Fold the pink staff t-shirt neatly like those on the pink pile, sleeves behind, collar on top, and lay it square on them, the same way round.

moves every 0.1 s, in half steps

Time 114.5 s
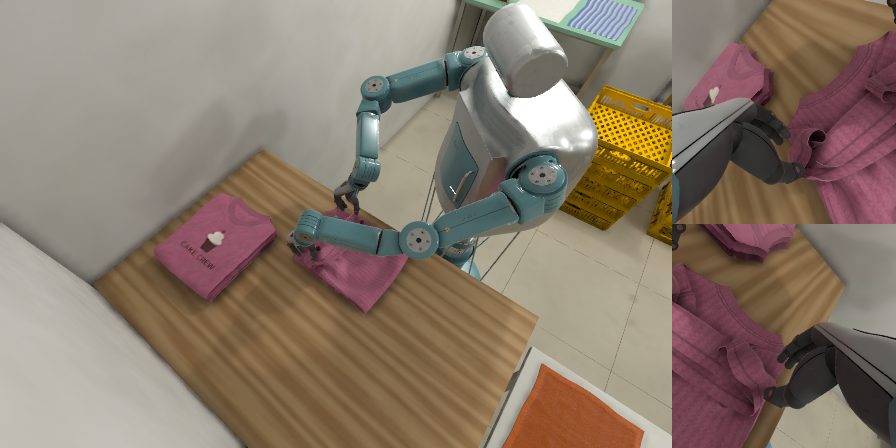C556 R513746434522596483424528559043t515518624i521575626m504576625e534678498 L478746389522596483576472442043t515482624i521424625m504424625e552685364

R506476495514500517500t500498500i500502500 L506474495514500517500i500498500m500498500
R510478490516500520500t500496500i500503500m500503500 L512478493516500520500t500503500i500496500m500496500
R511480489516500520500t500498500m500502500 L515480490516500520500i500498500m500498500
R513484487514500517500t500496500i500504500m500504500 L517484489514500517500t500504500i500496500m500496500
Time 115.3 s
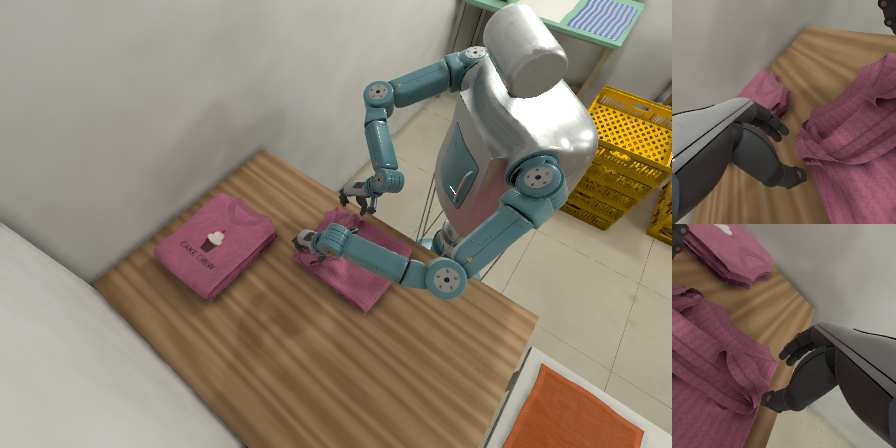C556 R516740430500600500421500561055t514512625i521582626m504582625e535675486 L482740386500600499579500439055t515488624i521418625m504418625e566693344

hold
hold
hold
R505502496502500503500 L506500498504500505500e509500485
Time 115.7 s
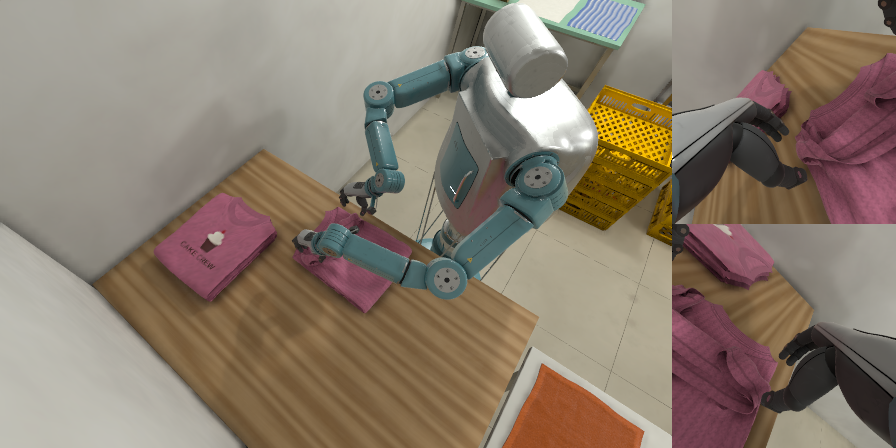C556 R516740430500600500421500561055t514512624i521582626m504582625e535675485 L482740387500600500579500439055t515488624i521418625m504418625e566693343

R508502491506500508500e508514481 L513502497506500508500
R516502485510500513500e515524470 L522504496510500513500
R518502481512500516500e522530463 L526502495514500517500
R521506478516500520500e526526452 L532506493516500520500
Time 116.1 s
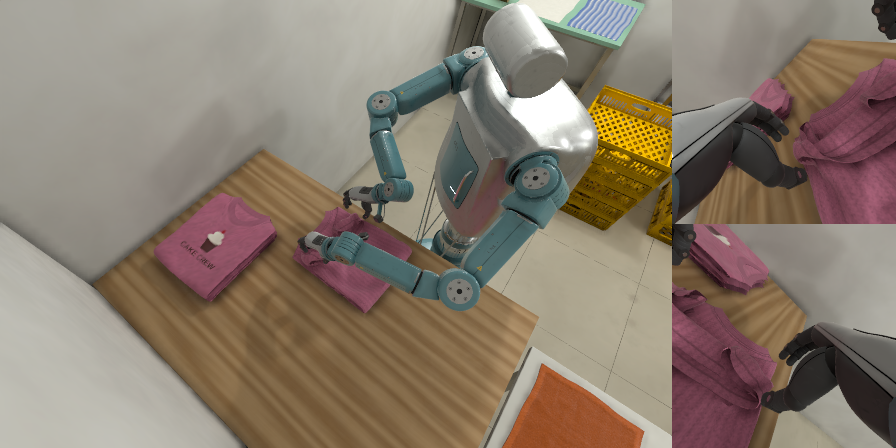C556 R519740427490599508421487561055t514512624i521582626m504582625e538679480 L487740386489599508579513440056t515488624i521418625m504418625e573695337

R521508478518500524500e524504440 L532508493517500522500
R520512480518500524500e525486432 L529512495520500522500
R515514483518500524500e528482435 L523514497518500524500
R510524487513500520500e531502448 L522524498515500519500
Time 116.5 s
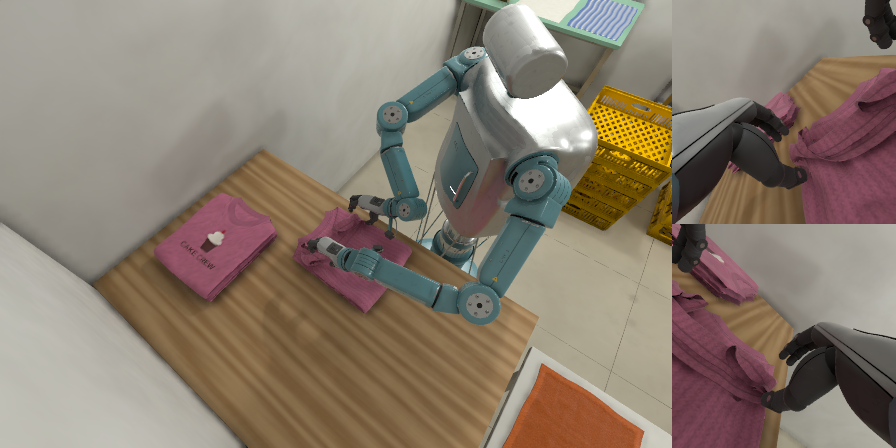C556 R522743424473594521425466557055t514512624i521582626m504582625e543678466 L492743385473594520575534443056t515488624i521418625m504418625e585700331

R507534489510500515500e533524464 L517534499511500514500
R504538492509500511500e532534475 L511538501509502511500
R502536496506498508500e526536485 L508536501507502509500
R498522501504498505500 L502522503
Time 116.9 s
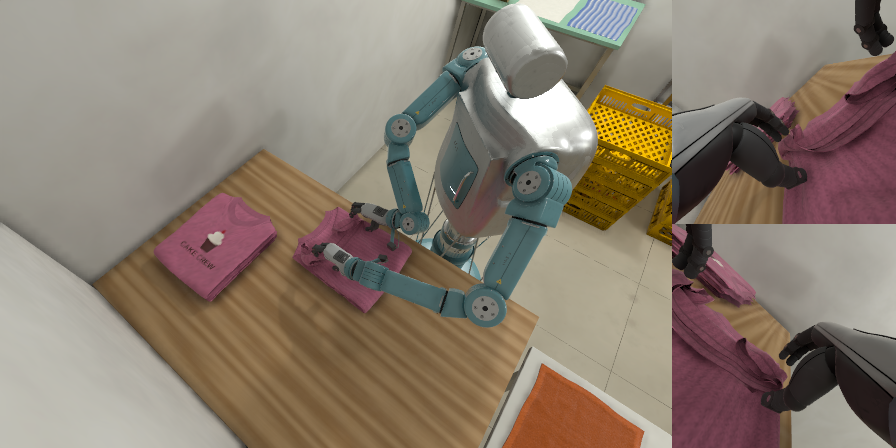C556 R522750423466590526428457555055t514512624i521582626m504582625e550684460 L494750385466590526571543445056t515488624i521418625m504418625e591704331

R495506504502500503500 L492508506
R487500510 L484502512
R478500517e489508521 L478500517
R468500525e483512534 L470498523
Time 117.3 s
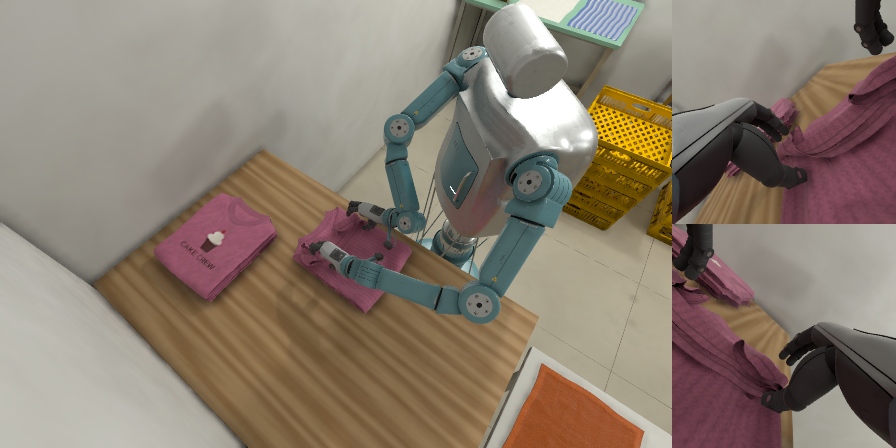C556 R519750425465590527429456555055t514512624i521582626m504582625e549686462 L490750388466590527571543445056t515488624i521418625m504418625e588705333

R464500528e481512538 L464500528
R461500528e483510536 L462500530
R463500527e484510535 L463500527
R470500523e489508529 L469498522
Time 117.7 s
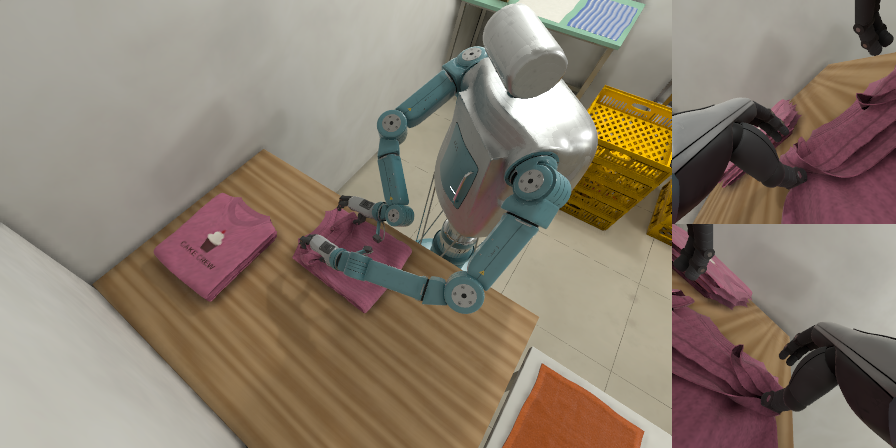C556 R511750431465590527429456555055t514512624i521582626m504582625e546688469 L483750394466590527571543445056t515488624i521418625m504418625e581706340

R479502519e492508522 L478500517
R489500509e496504511 L489500509
hold
hold
hold
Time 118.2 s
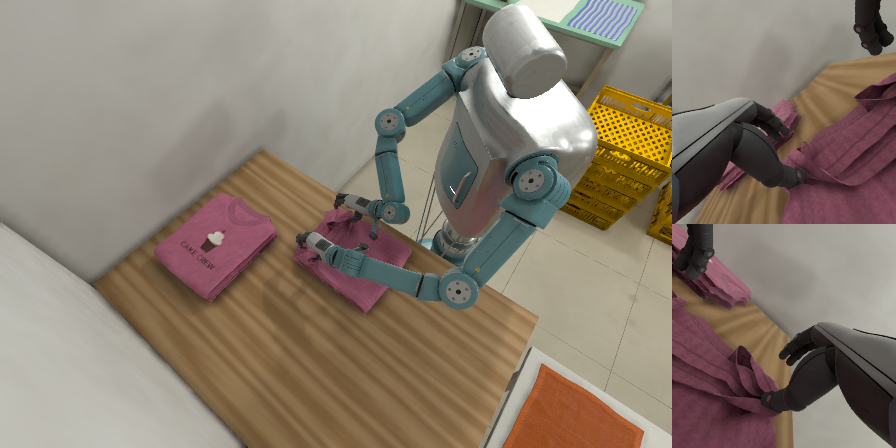C556 R509750433465590527429456555055t514512624i521582626m504582625e545689472 L480750396466590526571543445056t515488624i521418625m504418625e578706343

hold
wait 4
R495500504 L495500504
R491500507e499506511 L491500507
R484502512e498510517 L484500512
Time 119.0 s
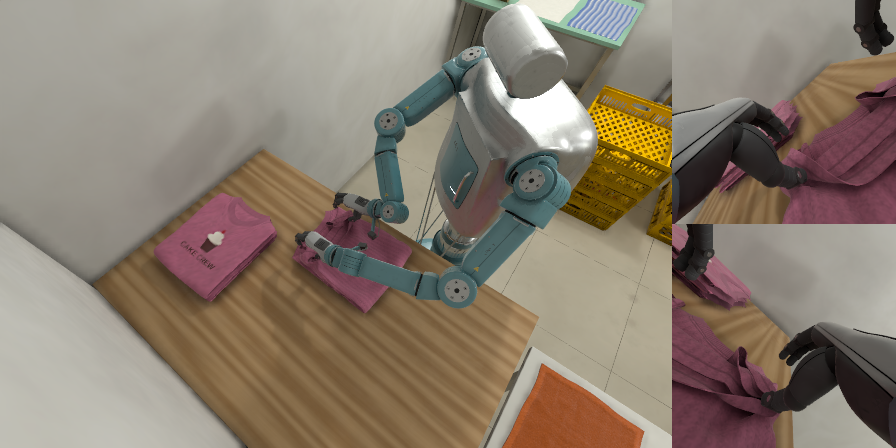C556 R508750434465590527429456555055t515512624i521582626m504582625e544689473 L479750397466590526571543445056t515488624i521418625m504418625e578706344

R480502516e498508520 L480500516
R475502520e496510524 L475502520
R473502521e497512525 L470502521
R470502523e498514527 L470502521
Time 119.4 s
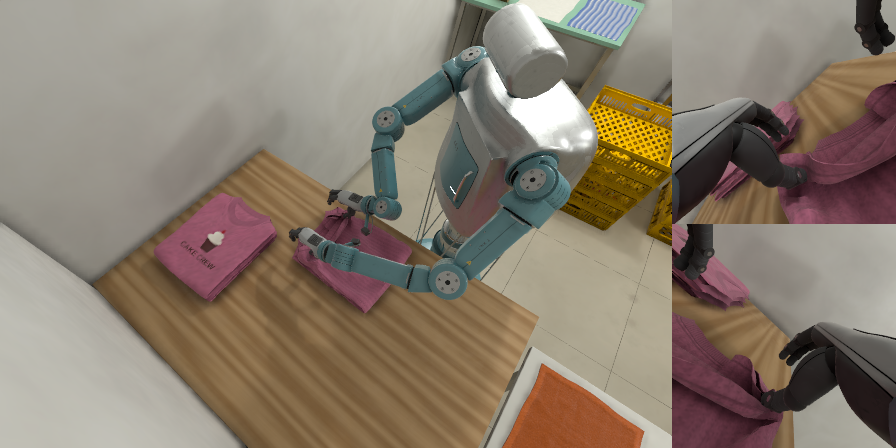C556 R502751438466590527429456555055t515512625i521582626m504582625e544692478 L474751401466590527571543445056t515488624i521418625m504418625e573706349

R468502525e498514527 L469502522
R467504526e498514527 L466502524
R464504526e497510525 L464504528
R465504527e493500521 L464502526
